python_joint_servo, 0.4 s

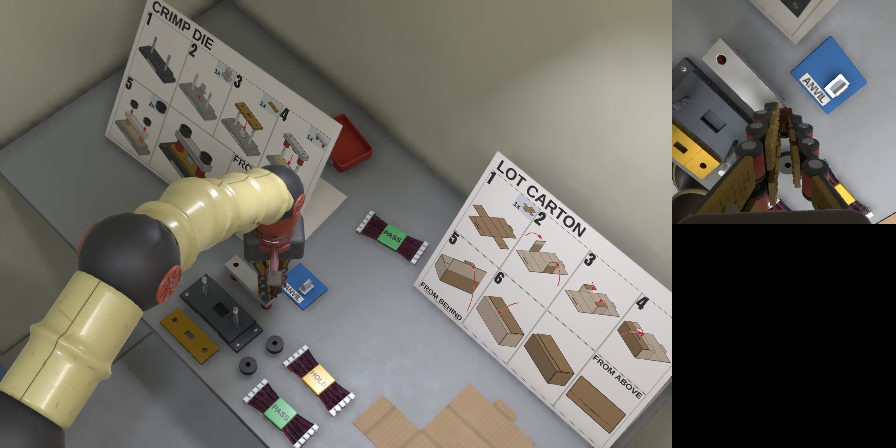R joints 14 28 41 69 0 43 -35, 655 -152 858, -1 1 -100, 35 -94 -1, 7. Torso joints 240. Base. Camera -167 -394 2489, 51 9 -86, 27 -96 6
arm.servo_j([0.241, 0.484, 0.710, 1.196, 0.007, 0.756, -0.604])
arm.gripper.move(0.007)
torso.move(0.240)
base.move(0.000, 0.000, 0.000)

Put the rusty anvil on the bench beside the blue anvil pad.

arm.servo_j([0.333, 0.592, 0.668, 1.099, 0.005, 0.776, -0.158])
arm.gripper.move(0.000)
